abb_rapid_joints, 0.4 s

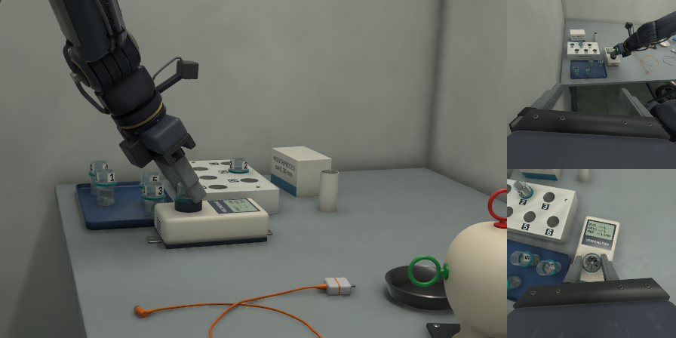R joints 27 13 20 122 99 -34 86, 456 -355 74, 46 -31 -84, -55 -83 0, 35. L joints -23 -6 -8 116 33 43 110, 399 59 282, 39 -73 -57, -87 -48 3, 110. Torso joints 422. Camera -445 -788 343, 91 34 -23, 36 -93 3
T_ROB_R: MoveAbsJ [27.5,13.3,20.0,121.7,98.6,-34.2,85.9], vmax, fine, tool0;
T_ROB_R: g_MoveTo 34.5;
T_ROB_L: MoveAbsJ [-22.8,-5.9,-8.3,115.9,32.7,42.6,110.4], vmax, fine, tool0;
T_ROB_L: g_MoveTo 110.0;
Set_torso [421.8];

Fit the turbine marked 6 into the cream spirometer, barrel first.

T_ROB_R: MoveAbsJ [27.4,13.3,20.0,121.7,98.9,-34.4,85.9], vmax, fine, tool0;
T_ROB_R: g_MoveTo 50.5;
T_ROB_L: MoveAbsJ [-22.8,-5.9,-8.2,115.8,32.7,42.6,110.5], vmax, fine, tool0;
